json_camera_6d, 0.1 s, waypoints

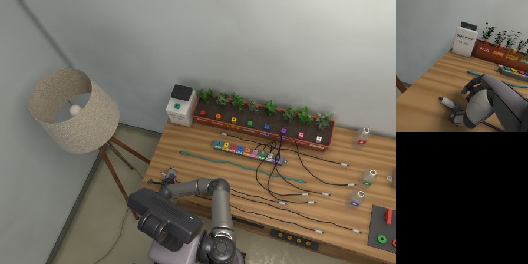R -165 221 1758, -33 13 94, 54 -79 30, 13, tips 14 21 90, 14 57 91, 5 37 62, -8 34 55. Base. Camera 2460, -15 -44 -89
{"arm": {"position": [-0.165, 0.221, 1.758], "rotation": [-0.778, -0.600, -0.189, 0.536, -0.790, 0.299], "gripper": 0.013, "thumb": [0.014, 0.021, 0.090], "index": [0.014, 0.057, 0.091], "middle": [0.005, 0.037, 0.062], "ring": [-0.008, 0.034, 0.055]}, "base": [0.000, 0.000, 0.000]}

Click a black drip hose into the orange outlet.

{"arm": {"position": [-0.177, 0.227, 1.785], "rotation": [-0.782, -0.597, -0.178, 0.535, -0.790, 0.301], "gripper": 0.000, "thumb": [0.015, 0.030, 0.087], "index": [0.016, 0.049, 0.088], "middle": [0.005, 0.037, 0.061], "ring": [-0.008, 0.034, 0.055]}, "base": [0.000, 0.000, 0.000]}
